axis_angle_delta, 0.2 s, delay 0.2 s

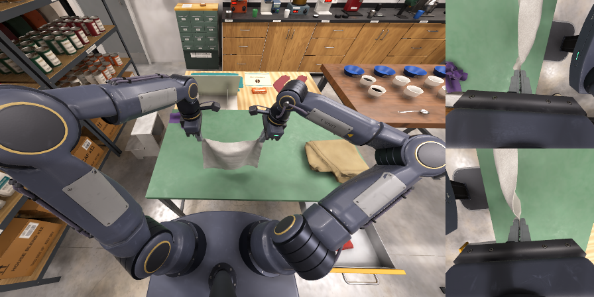R 429 -163 1110, 9 15 -98, 100 -1 9, 2. L 429 94 1117, 0 -9 -100, -100 0 0, 2. Base. Head 0 55. Camera 45 -1 1590, 57 0 -82, 0 -100 0

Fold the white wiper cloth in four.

right position: 0.9 -0.4 -3.5; rotation: 0.43 0.29 0.85 0.1; gripper: 0.0
left position: 0.8 0.2 -2.7; rotation: 0.80 -0.58 -0.16 0.7; gripper: 0.0
base: 0.0 0.0 0.0
